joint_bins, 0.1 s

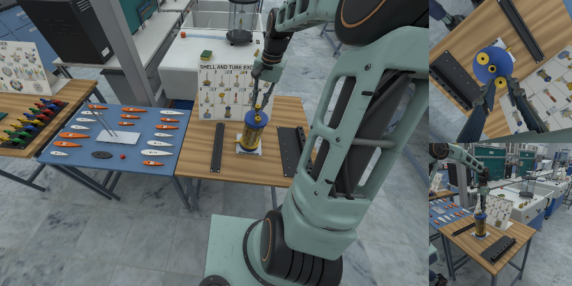R joints 7 25 13 92 -6 64 -151, 537 24 256, -1 0 -100, 36 93 0, 25. Torso joints 378. Base. Camera -8 144 704, 58 7 -81, 12 -99 0

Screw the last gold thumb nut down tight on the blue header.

128 128 128 129 128 128 128 25 128 128 128 128
